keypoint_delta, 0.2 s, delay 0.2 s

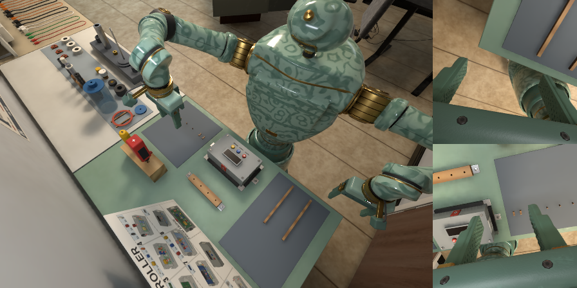R -142 486 379, 0 100 0, -74 0 67, 58. L 420 630 151, 0 100 0, -83 1 56, 90. Base. Camera 1616, 0 86 51, 100 0 0

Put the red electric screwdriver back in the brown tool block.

done
